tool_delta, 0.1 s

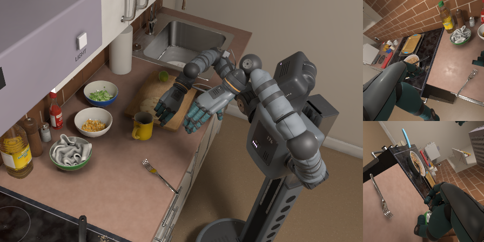R 43 928 985, -42 89 -18, -21 -29 -94, 15, tips 17 26 106, 17 68 108, 6 44 74, -10 40 66, -22 39 59. L 160 749 823, 0 100 0, 91 0 41, 96, tips 15 12 123, 21 -106 124, 4 -106 125, -13 -107 122, -28 -104 102. Camera 1116, 8 68 73, 99 -12 0

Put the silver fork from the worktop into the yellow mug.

R532525523512510517501t500500500i500500500m500500500r500500500l501501499 L500500500500500500500
